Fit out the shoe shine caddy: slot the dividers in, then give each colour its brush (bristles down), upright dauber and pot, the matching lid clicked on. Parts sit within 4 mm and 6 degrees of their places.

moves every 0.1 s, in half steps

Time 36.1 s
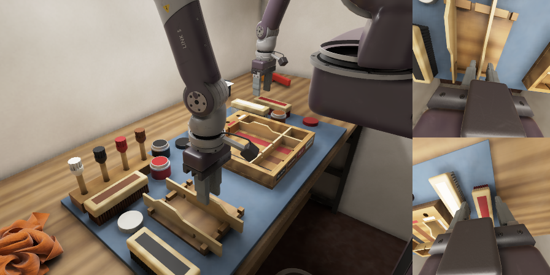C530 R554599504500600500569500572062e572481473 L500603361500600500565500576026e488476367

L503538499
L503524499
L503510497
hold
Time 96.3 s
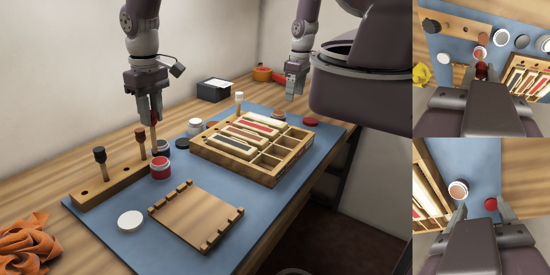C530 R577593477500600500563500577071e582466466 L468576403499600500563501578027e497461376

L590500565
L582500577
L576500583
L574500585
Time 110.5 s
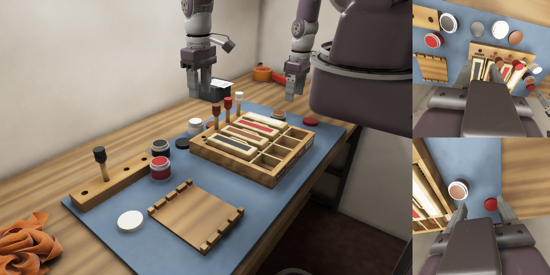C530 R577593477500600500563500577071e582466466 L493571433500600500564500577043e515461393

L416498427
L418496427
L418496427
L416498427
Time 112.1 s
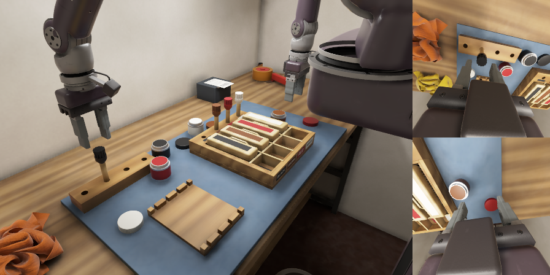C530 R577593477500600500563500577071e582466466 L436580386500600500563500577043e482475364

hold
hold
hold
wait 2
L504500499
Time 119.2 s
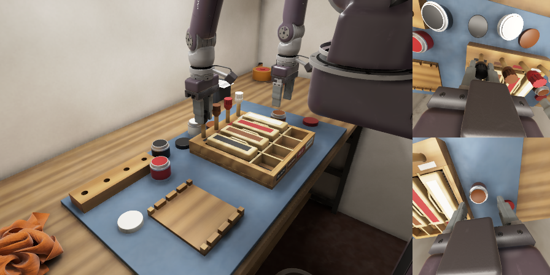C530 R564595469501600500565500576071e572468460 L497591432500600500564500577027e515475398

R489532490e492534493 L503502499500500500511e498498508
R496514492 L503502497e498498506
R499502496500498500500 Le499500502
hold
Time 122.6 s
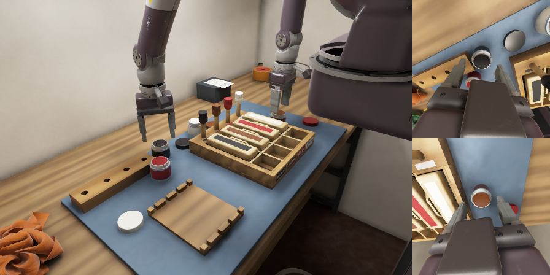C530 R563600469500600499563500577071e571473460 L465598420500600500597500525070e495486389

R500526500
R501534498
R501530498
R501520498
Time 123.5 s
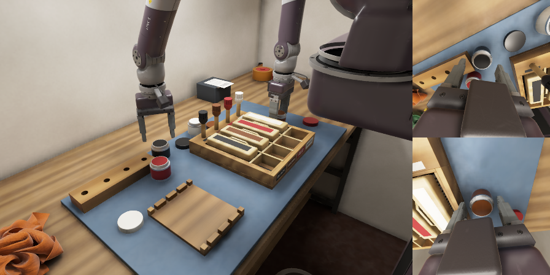C530 R563607469500600500563500577071e569481461 L465598420500600500597500525070e495486389

R503498499502500501460e516504482
R501498498500500500460
R501500498500500500490
R501496498500500500490
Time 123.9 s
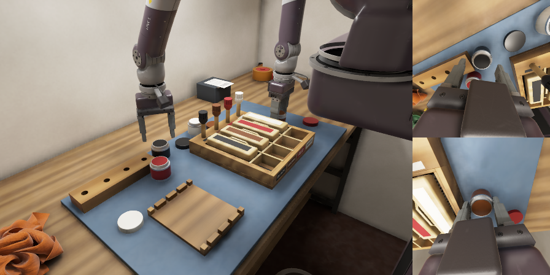C530 R563607469500600500563500577053e569481461 L465598420500600500597500525070e495486389

R501482498500500500490
R501460496
R498432487500498500500
R495414471500494500500
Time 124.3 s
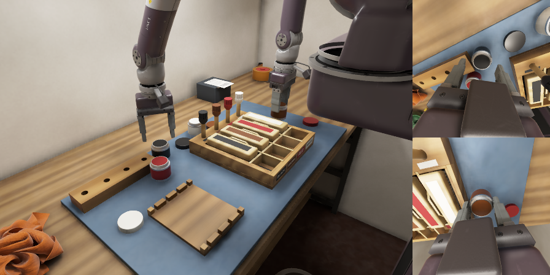C530 R563596467500600500562500578053e570472459 L465598421500600499597500525070e495486389

R487426441498482499500
R480452414498472499500
R476476404498466499500
R475490402498464499500
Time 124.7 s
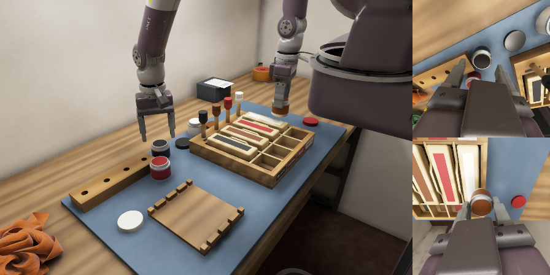C530 R559587449500600500544500590053e566461446 L465598420500600499597500525070e495486389

R475496402498468499500
R473496401500476500500
R474496399497498501500
R474496399497520501500
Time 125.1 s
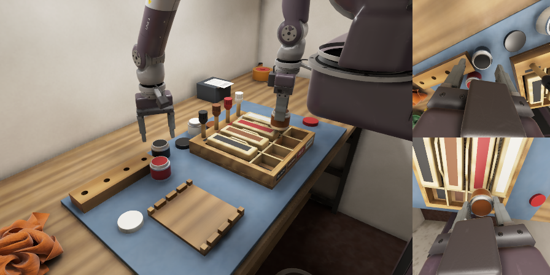C530 R554587428500600501537499593053e560460427 L464598420500600499597500525070e495486389

R474494399497530501500
R474496403496532501500
R479502428496526501500
R487508456497520501500
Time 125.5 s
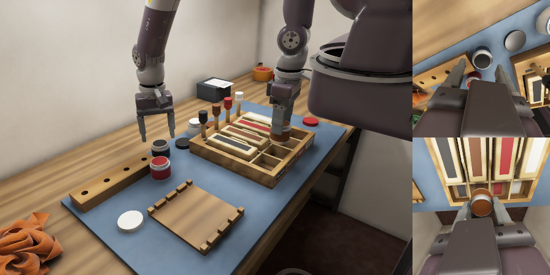C530 R549588410500600501555499583053e558461411 L464598420500600500597500525070e495487389

R492508479497516501500
R498506493498512499500
R503506499500510500500
R503504499500508500500
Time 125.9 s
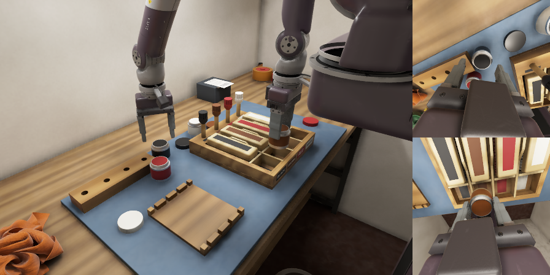C530 R549590409500600500563500578053e558463409 L464598420500600500597500525070e495487389

hold
R502500501500502500500
R502500501
hold
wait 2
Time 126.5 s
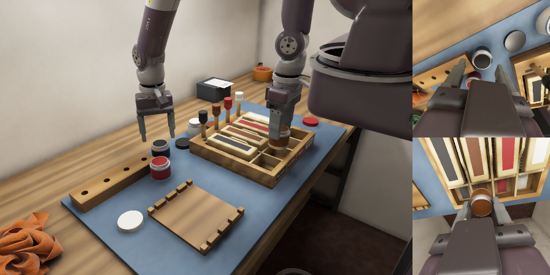C530 R549590409500600500564500577053e558464409 L464598420500600500597500525070e495486389

hold
R504498499
hold
hold
R506510506
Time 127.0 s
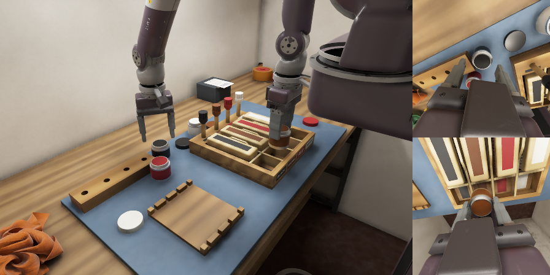C530 R549590409500600500564500577053e558463409 L465598420500600500597500525070e495486389

R508520509
R506522506
R504520501
R503518499
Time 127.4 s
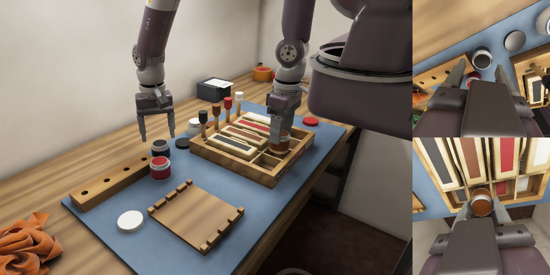C530 R550595410501600500564500577053e559469410 L464598420500600500597500525070e495486389

R503516499
R502508501
hold
R503498499
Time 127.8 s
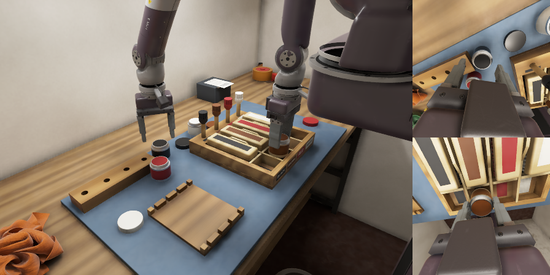C530 R550598410500600500564500577053e559471410 L464598420500600500597500525070e495486389

hold
hold
R500504500 L504504501
R500512500 L505510504
R503518499 L503522503
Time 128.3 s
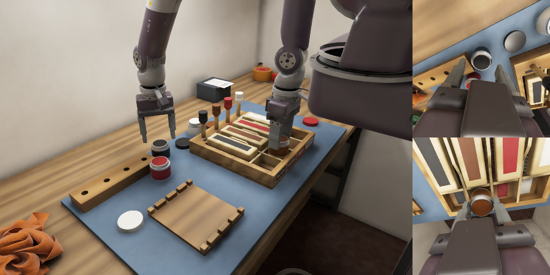C530 R550599410500600500564500577053e559473410 L465600421500600499597500525070e495488390

R503520499 L502534501
R502520501 L503534499
R500518500 L503524499
R503510499 L503512499
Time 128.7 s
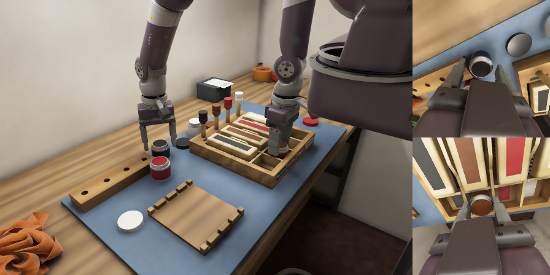C530 R550604410501600500564500577053e559478410 L465607421500600499597500525070e495494390

hold
hold
R503502499499500502510 L502498501500502500460
R503502499499500502505 L502498501500502500460
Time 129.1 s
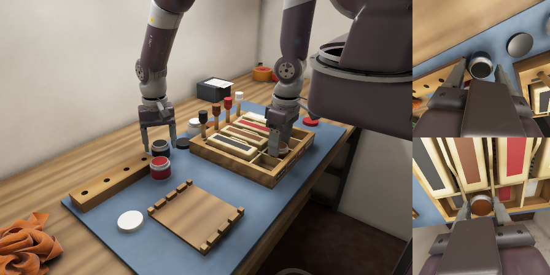C530 R550604410500600500564500577060e559478410 L465607421500600499597500525053e495495390

L503498499500500500490
L503498499502500501490
L501498498502500501490
hold
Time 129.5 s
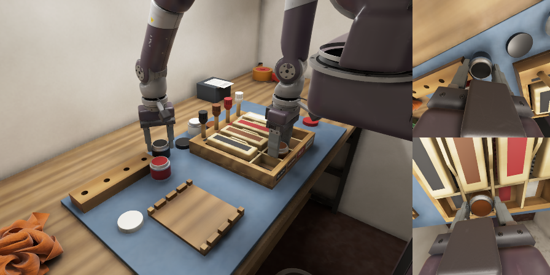C530 R550605410500600500564500577058e560478410 L465607421500600500597500524053e495495390

R500494500
R500482500
R503466499
R503450499 L502498501500500500500
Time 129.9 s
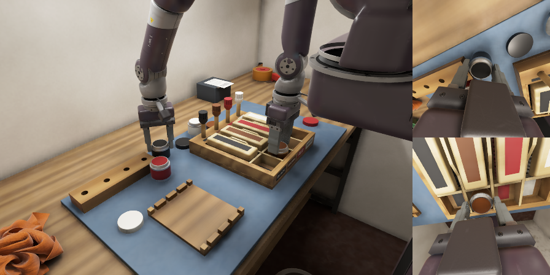C530 R550601410499600500564500577058e560474410 L465607421500600500597500525053e495495390

R492440506
R466440527
R447448542501500498512
R452466539
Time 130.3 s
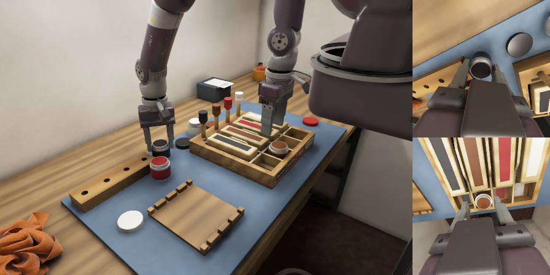C530 R543588415499600500564501577068e553461414 L465607421500600500597500525053e495495390

R465482531
R471486526
R471484524
R469484524
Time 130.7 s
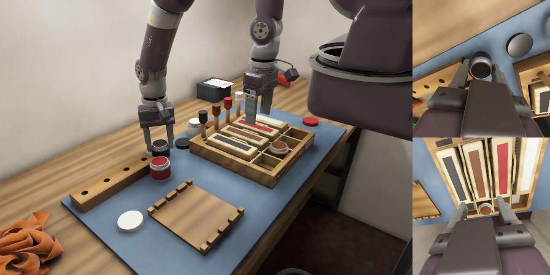C530 R535584421500600499564500577070e545457420 L465607421500600500597500524053e495495390

R471484524
R471484526
R468482527
R466482527
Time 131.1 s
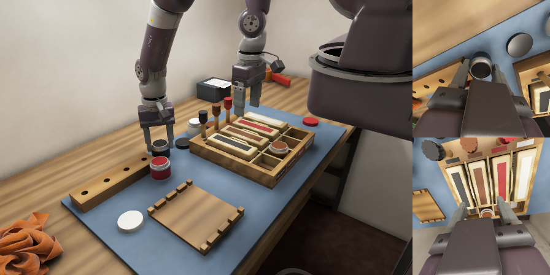C530 R528581427500600499564500577070e544455423 L465607421500600500597500525053e495495390

R452478539
R432474554
R422478561 L503486499
R419490562 L505472497
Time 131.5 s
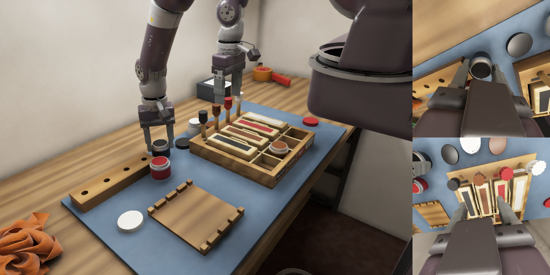C530 R516576436500600499564500577070e544457429 L465607421500600500597500524053e495494390

R419498562 L528456490500498500500
R421502563 L559444481500494500500
R433528552 L582448474498494499500
R449562540 L593460471499494497500
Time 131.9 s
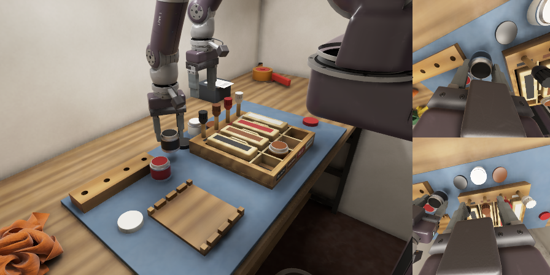C530 R496579451501600499564500577070e540469435 L476596418499600501596501528053e500479390

R465582529 L598468469499494497500
R478584516 L599472467499494497500
R490568505 L601476467499494497500
R498544499 L603480468499494497500
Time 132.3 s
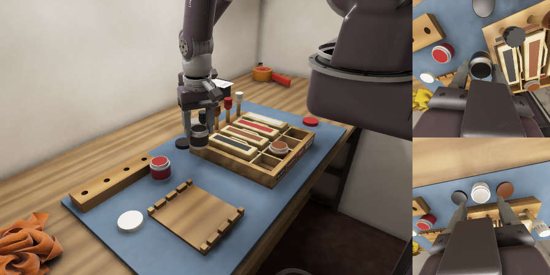C530 R490596456501600499564500577070e536489438 L497590411500600501595500532053e511467390

R501520498 L603484466498496499500
L602488466
R503500497 L603492468499510497500
L603494468499522497500
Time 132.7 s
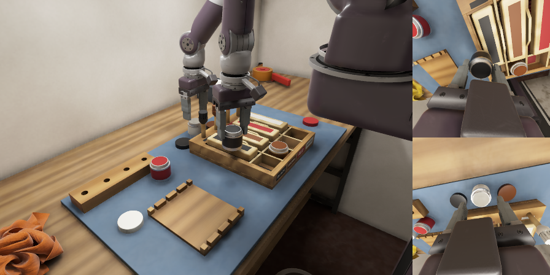C530 R490599456500600499564500577070e536491438 L519587404500600500595500531053e524461392

L596496468500528500500
Re500504500 L587500471500526500500e561498520
L561506480498516499500
L535512488
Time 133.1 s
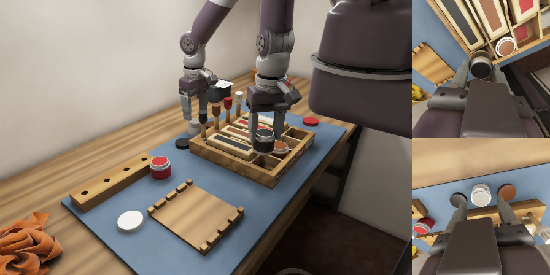C530 R490599455500600499564500577070e536491438 L537588398499600500599501514053e537461396

L515512492501500498500
hold
hold
hold
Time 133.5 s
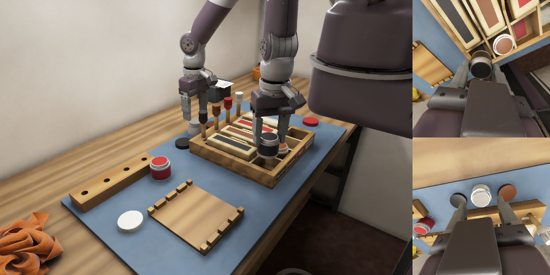C530 R490599456500600499564500577070e536491438 L538590397500600500599500514053e538462397

hold
L503498499
hold
L504498501
hold
